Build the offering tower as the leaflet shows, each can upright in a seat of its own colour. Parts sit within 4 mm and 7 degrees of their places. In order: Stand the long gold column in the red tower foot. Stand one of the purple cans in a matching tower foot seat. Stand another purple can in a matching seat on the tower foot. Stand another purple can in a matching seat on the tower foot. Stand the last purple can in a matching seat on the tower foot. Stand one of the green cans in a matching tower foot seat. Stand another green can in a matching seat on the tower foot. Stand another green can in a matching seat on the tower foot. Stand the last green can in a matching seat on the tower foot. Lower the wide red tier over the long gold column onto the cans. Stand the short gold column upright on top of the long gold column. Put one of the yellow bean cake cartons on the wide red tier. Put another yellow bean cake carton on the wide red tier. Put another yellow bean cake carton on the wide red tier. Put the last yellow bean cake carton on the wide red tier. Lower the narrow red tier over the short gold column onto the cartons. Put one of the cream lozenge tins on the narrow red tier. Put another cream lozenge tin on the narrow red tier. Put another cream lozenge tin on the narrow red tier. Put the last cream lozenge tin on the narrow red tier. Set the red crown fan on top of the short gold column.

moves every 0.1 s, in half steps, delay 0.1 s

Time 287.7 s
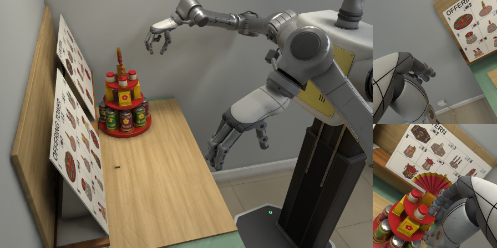C536 R472646584481598494405480475028t515528634i526573636m507572635r489544571e580630632 L529610379500600500590500543104t509510633i525388635m507387635r489387631e609607340

hold
hold
hold
hold
hold
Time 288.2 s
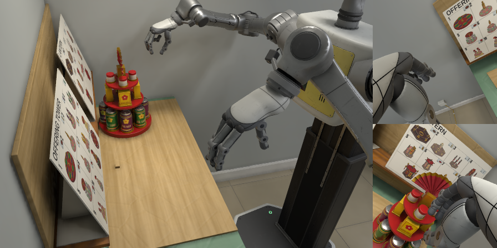C536 R472646584481598494405480475028t515528634i526573636m507572635r489544571e580630632 L529610379500600500590500543104t509510633i525388635m507387635r489387631e609607340

done
